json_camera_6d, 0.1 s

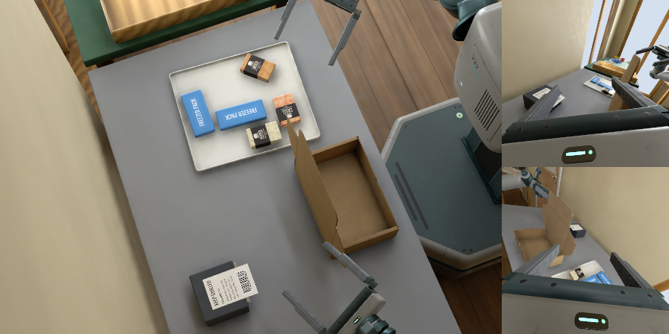R 125 -276 1744, -43 90 8, -90 -42 -6, 128. L 126 227 1640, -67 -62 41, 63 -77 -12, 128. Base. Camera 1850, -4 -35 -94
{"right": {"position": [0.125, -0.276, 1.744], "rotation": [0.017, 0.095, -0.995, -0.904, -0.424, -0.056], "gripper": 0.128}, "left": {"position": [0.126, 0.227, 1.640], "rotation": [-0.390, -0.176, -0.904, 0.629, -0.768, -0.121], "gripper": 0.128}, "base": [0.000, 0.000, 0.000]}

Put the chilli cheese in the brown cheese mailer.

{"right": {"position": [0.132, -0.249, 1.761], "rotation": [-0.157, 0.127, -0.979, -0.916, -0.389, 0.097], "gripper": 0.128}, "left": {"position": [0.126, 0.227, 1.640], "rotation": [-0.389, -0.177, -0.904, 0.629, -0.768, -0.121], "gripper": 0.128}, "base": [0.000, 0.000, 0.000]}
